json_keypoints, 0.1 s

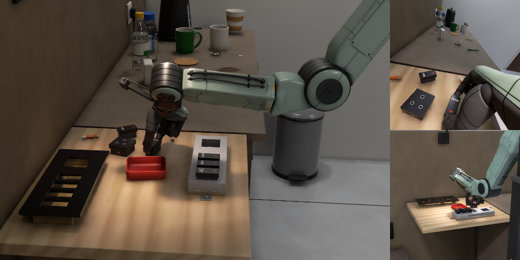R 691 -12 37, 33 -8 -94, -23 -97 0, 27, tips 20 24 148, 19 89 150, 8 53 79, -13 50 71. Base. Camera 393 1212 625, 14 -90 -40, -99 -16 2
{"arm": {"points": [651.6, -3.0, 149.8, 696.5, 11.1, 36.9, 685.8, -35.2, 36.8], "thumb": [19.7, 24.1, 148.4], "index": [19.1, 88.8, 149.6], "middle": [8.0, 52.5, 78.5], "ring": [-13.2, 49.5, 70.9]}, "base": [0.0, 0.0, 0.000]}

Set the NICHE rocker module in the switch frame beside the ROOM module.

{"arm": {"points": [648.3, -3.6, 177.7, 691.3, 4.8, 64.7, 685.0, -27.4, 64.7], "thumb": [21.9, 49.1, 142.4], "index": [22.8, 63.2, 143.7], "middle": [8.0, 53.5, 76.5], "ring": [-13.2, 50.5, 67.9]}, "base": [0.2, 0.0, 0.000]}
